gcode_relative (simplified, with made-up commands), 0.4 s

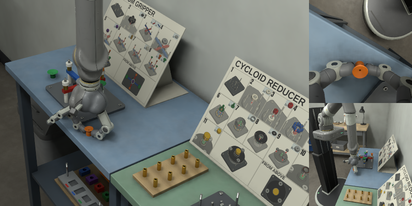R 413 -55 5, -3 3 -100, -74 67 4, 16, tips 0 -22 158, 30 125 157, 0 17 160, -30 119 162. Camera 224 -1316 962, 25 80 -55, 96 -27 5

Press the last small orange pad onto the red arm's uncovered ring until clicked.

G91 G1 X0.0 Y0.0 Z0.0 A0.0 B0.0 C0.0 S0.0
M100 (thumb) 0.0 0.5 -2.0
M100 (index) 0.0 -8.0 6.7
M100 (middle) 0.0 -4.0 -3.9
M100 (ring) 0.0 -7.7 7.2
